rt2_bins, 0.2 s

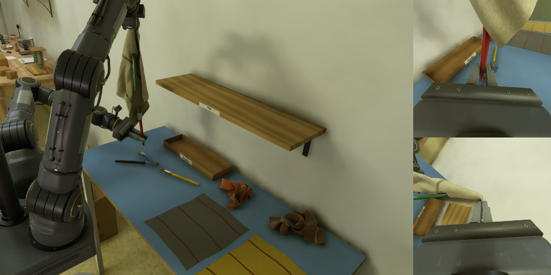R 489 98 617, 57 68 -47, 30 36 88, 2. L 514 128 125, 53 -78 -33, -85 -50 -17, 14. Base. Camera -74 -911 784, 60 64 -48, 75 -66 6

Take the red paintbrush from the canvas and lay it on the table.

0 128 128 128 128 128 128 255 119 139 126 140 148 135 255 128 128 128
